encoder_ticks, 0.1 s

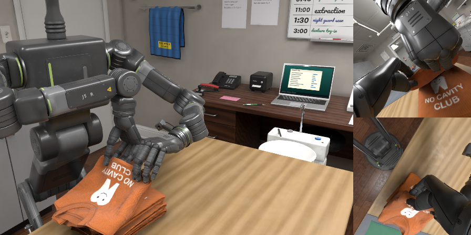R joints 86 17 -85 101 84 -101 -14, 384 -57 136, 10 -68 -73, -9 72 -68, 2, tips 15 35 125, 21 52 126, 4 51 127, -13 48 122, -27 49 110. L joints 52 30 -58 87 123 -40 -68, 491 -40 133, 10 -69 -72, -10 71 -69, 2, tips 15 -36 126, 20 -54 126, 7 -53 126, -13 -50 123, -28 -49 110. Torso joints 323. Base. Camera 1080 -443 543, -70 63 -34, 68 74 -2
3028,2236,1085,3193,3004,904,1886,2,15,35,125,21,52,126,4,51,127,-13,48,122,-27,49,110,2640,2388,1392,3036,3445,1596,1279,2,15,-36,126,20,-54,126,7,-53,126,-13,-50,123,-28,-49,110,323,0,0,2048

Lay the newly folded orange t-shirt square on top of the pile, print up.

3043,2212,1049,3177,3007,917,1897,0,20,74,105,19,29,115,5,36,120,-12,47,122,-28,49,110,2608,2390,1419,3029,3469,1582,1232,0,20,-78,104,19,-31,116,5,-41,120,-12,-47,122,-28,-50,110,323,0,0,2048
